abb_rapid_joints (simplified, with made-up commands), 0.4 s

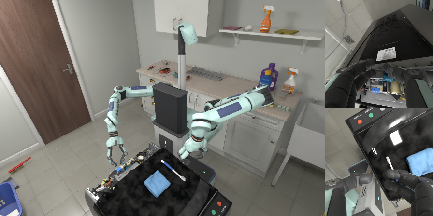R joints -69 -33 98 105 17 93 -23, -387 -349 1091, 0 16 -99, -87 49 8, 31, tips 0 -28 159, 15 26 160, -15 25 160. L joints -42 -71 111 96 67 55 -82, -598 101 915, -34 -48 -81, 92 -36 -17, 18, tips 0 21 176, 15 -20 178, -15 -19 178. Torso joints 541. Camera -961 -733 1869, 59 60 -54, 69 -73 -6
T_ROB_R: MoveAbsJ [-68.6,-33.2,98.4,104.6,17.2,92.9,-23.2], v10, fine, tool0;
T_ROB_R: g_MoveTo 30.6;
T_ROB_R: Set_thumb [0.0,-27.6,158.8];
T_ROB_R: Set_index [15.2,25.8,159.8];
T_ROB_R: Set_middle [-15.2,25.2,160.1];
T_ROB_L: MoveAbsJ [-42.0,-71.0,111.3,96.0,67.1,54.9,-81.7], v10, fine, tool0;
T_ROB_L: g_MoveTo 18.0;
T_ROB_L: Set_thumb [0.0,21.1,176.4];
T_ROB_L: Set_index [15.2,-19.6,178.3];
T_ROB_L: Set_middle [-15.2,-19.3,178.1];
Set_torso [541.1];

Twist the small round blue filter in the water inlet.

T_ROB_R: g_MoveTo 30.1;
T_ROB_R: Set_thumb [0.0,-27.3,158.6];
T_ROB_R: Set_index [15.2,25.9,159.7];
T_ROB_R: Set_middle [-15.2,25.1,160.2];
T_ROB_L: MoveAbsJ [-48.4,-75.9,107.7,91.7,53.0,53.4,-62.0], v80, fine, tool0;
T_ROB_L: g_MoveTo 18.8;
T_ROB_L: Set_thumb [0.0,21.2,177.1];
T_ROB_L: Set_index [15.2,-20.0,178.4];
T_ROB_L: Set_middle [-15.2,-19.1,178.1];
